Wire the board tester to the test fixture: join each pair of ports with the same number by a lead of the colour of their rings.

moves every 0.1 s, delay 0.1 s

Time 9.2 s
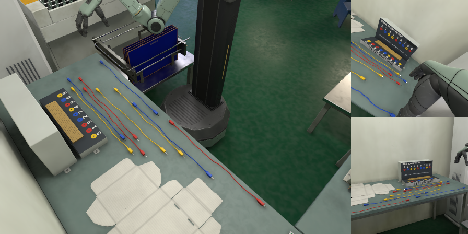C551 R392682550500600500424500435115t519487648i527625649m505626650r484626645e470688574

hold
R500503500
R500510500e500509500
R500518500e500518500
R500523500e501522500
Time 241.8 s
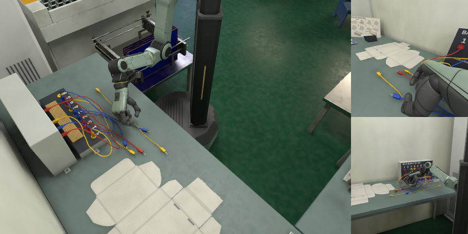C551 R449736437546587480460501408013t523534629i524579630m508552589r487548580e476712546

R502511499
R500504500
hold
hold
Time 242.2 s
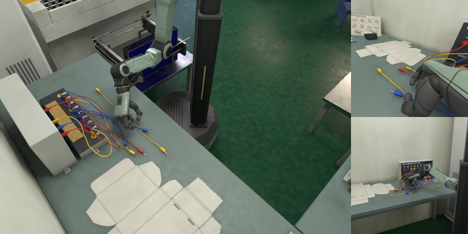C551 R450740436546587480460500408013t523534629i524579630m508552589r487548580e477712547

hold
R503503499t500501500
R507507498t500505498i500495498m500500499r500500499
R512511497500499500500t500501500i500499500m499500500r500501500
R515514496t500502499i500498499r500500499
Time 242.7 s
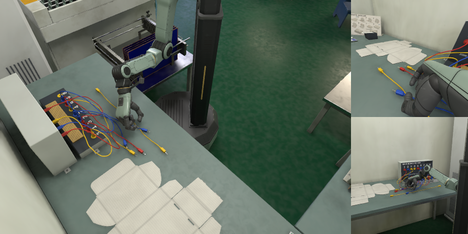C551 R452742436546587480460500408009t523536628i524576629m508552589r487548579e478712547

R513514496t500509497i501492497m500500497r500500497
R510513497t500499501i500501501m500500501r500500501
R506509498t500503499i500496499m500500499r500500499
R503506499t499495502i499504502m500501502r500500502
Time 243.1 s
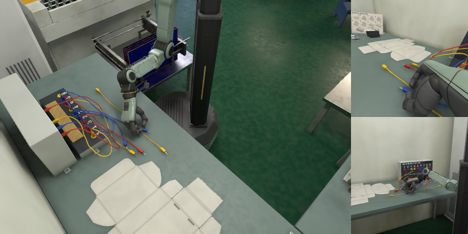C551 R457748434546587481461501408005t523539627i524574629m508552588r487548579e480713549

R502503500t500497501
R502501502
R502500504m500500501
R502501506
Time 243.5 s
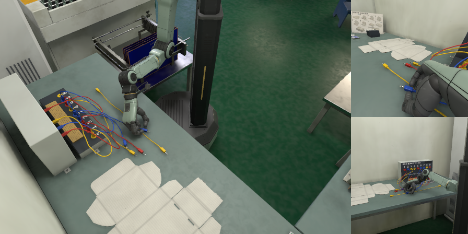C551 R458749434546587481460500408009t522536628i523576630m508553589r487548580e481713549

R502503507
R503504506
hold
hold
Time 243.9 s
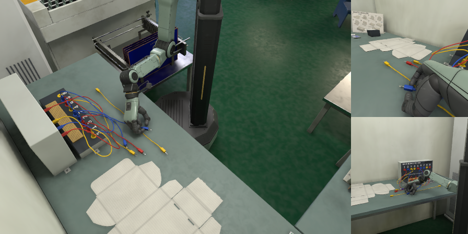C551 R459751437546587481460500408009t522536628i523577630m508553590r487548580e482714552

hold
R500500500500494500500
R500500500500488500500
R500500499i500499500
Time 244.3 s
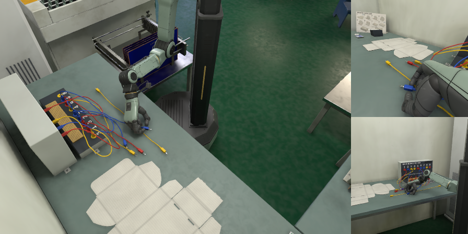C551 R459751437547587483466500406009t522536628i523577630m508553590r487548580e481713551

R500500499500497500500
hold
Ri500500501
Rt500501500i500499500
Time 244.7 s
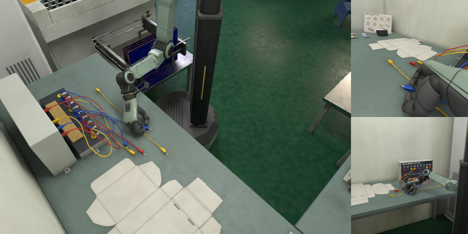C551 R459751437548587486471500404009t522536629i524576630m508553590r487548580e480713549

Rt500505500i501495500
hold
Ri501495500
Ri500495500
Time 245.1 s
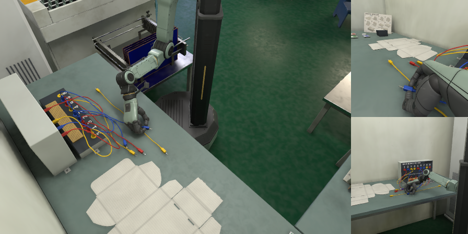C551 R459751437548587486471500404003t522540629i524572631m508553590r487548580e480713549

Rt500501500i500495500
Rt501504498i501494497m500500499r500500499
Rt502517491i504483490m500500496r500500497
Rt504527484i506475482r500500496
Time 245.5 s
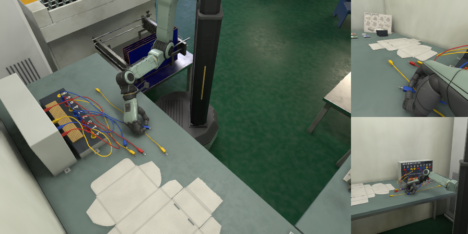C551 R459751437548587486471500404000t523541628i524569631m508553589r487548579e480713549

Rt504529482i507473480m500500496r500500496
Rm500500496r500500497
Rt504529481i507472479m500500496r500500497
Rm500500496r500500497
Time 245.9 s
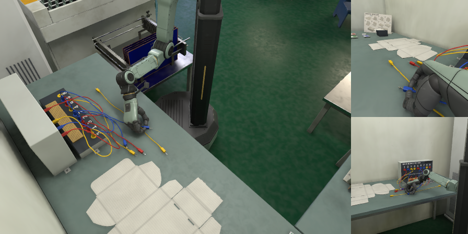C551 R459751437548587486471500404000t522542629i524569631m508553583r487549574e480713549

Rt505530481i507471479m500500496r500501497
Rm500500496r500501497
hold
R500499500t505530480i507470478m500501497r500501497
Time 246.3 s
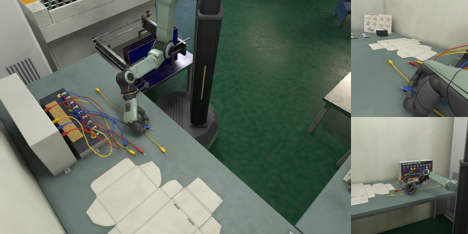C551 R459750437548587486471500404000t522542629i524569632m508553578r487550570e480713549

R499495501
R496489502500502499500
R491483503500504497500i507470477r500502499
R485477505501507495500
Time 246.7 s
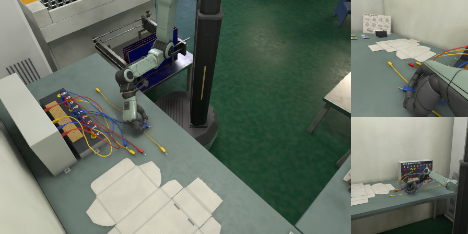C551 R458747437548586485469500405000t522542629i524569632m508554576r487550568e480713549

R479471507502511493500
R474467509503515490500
R470465511504518488500
R467465512504520487500
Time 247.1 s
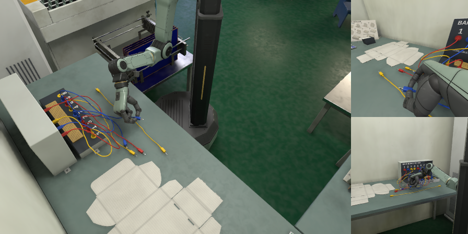C551 R448734441555580477452508413000t522542629i524569632m508554576r487552567e477713549

R465465513504522487500
R464464513504522487500
R464464513504522486500
R464466513505522486500
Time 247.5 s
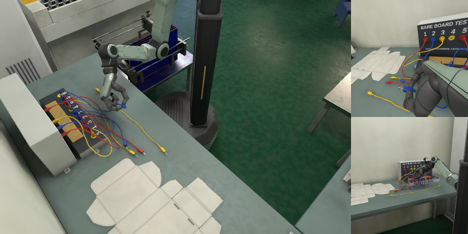C551 R433718446561570462430525433000t522542629i524569632m508554576r487552567e472712547

R463468513505522487500
R461472514504521487500
R459477515504521486500
R457483515504522486500
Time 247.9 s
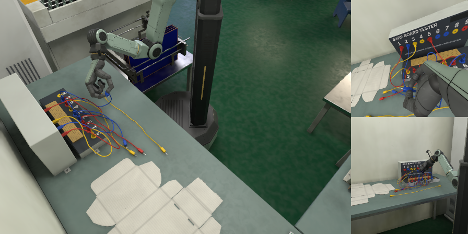C551 R417704451559560446419544461000t522543629i524569632m508554576r487552567e463709543

R455489516504522487500
R453495516504522487500
R453499516504522487500
R453503516504521487500
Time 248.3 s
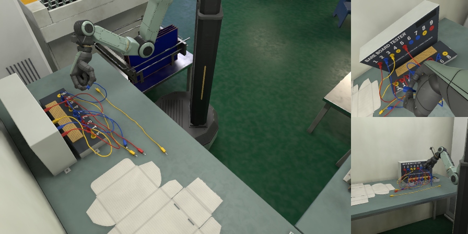C551 R396700458550552430422562491000t522543629i524569632m508554576r487552567e453705541

R454506514504521487500
R457509509505522487500
R460511502505523487500
R465513493504522487500
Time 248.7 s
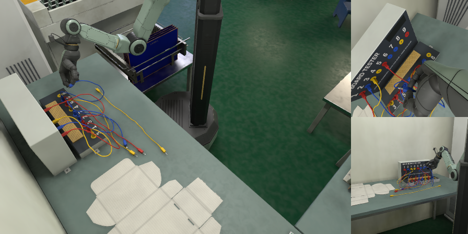C551 R376703462535547419439577519000t522543629i524569632m508554576r487552567e443700541

R469515487504522487500
R473515482504520489500
R476515478504518490500
R479512478503514492500
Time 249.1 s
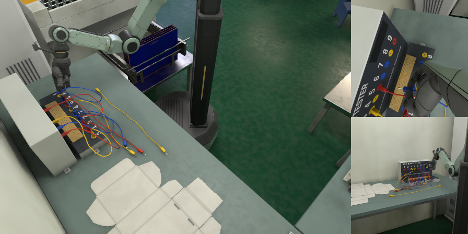C551 R361709456518547414464585538000t522543629i524569632m508554576r487552567e435693535

R481509481502510495500
R485506485501505498500
R488504488501502500500
R492502492
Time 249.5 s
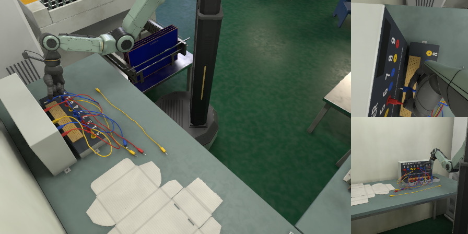C551 R353713449511548413475586544000t522543629i524569632m508554576r487552567e429686529

R496501495
hold
hold
R500500500
hold
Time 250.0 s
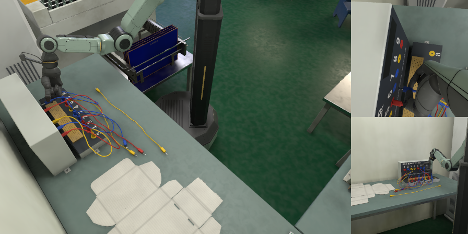C551 R351713447511548413475586545000t522543629i524569632m508554576r487552567e427684527

hold
R499498498500501499500
R497497497501501498500
R497498497
R498500498
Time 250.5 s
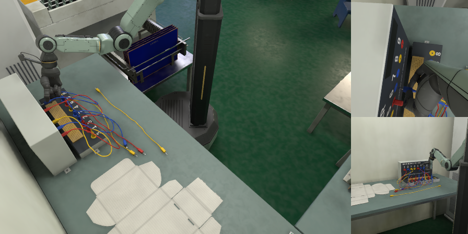C551 R351713446510549413477586545000t522543629i524569632m508554576r487552567e426682527

R498500498
R497499497
R496500497
R497500497
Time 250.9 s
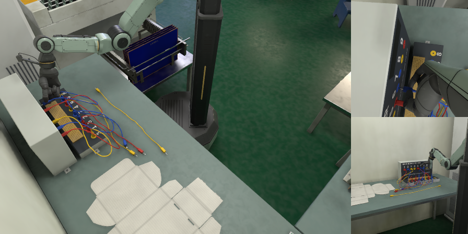C551 R350713445511549413477586546000t522543629i524569632m508554576r487552567e425681526

hold
R499500499
hold
hold
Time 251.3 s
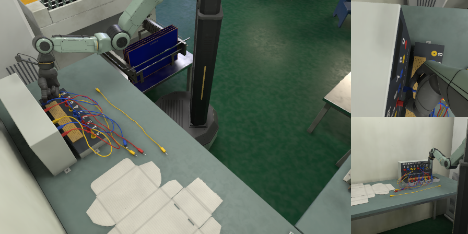C551 R349713444511549413477586546000t522543629i524569632m508554576r487552567e425680525

R496500496
R493500494
R494499495
hold
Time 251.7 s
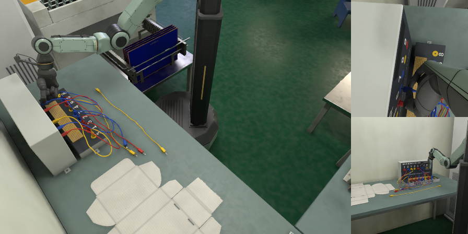C551 R348713443511549413477586546000t522543629i524569632m508554576r487552567e424678524

hold
R499500498
Rt505523486i505476483
Rt502508496i502491495
R499500498500500500500t500499500i499500500
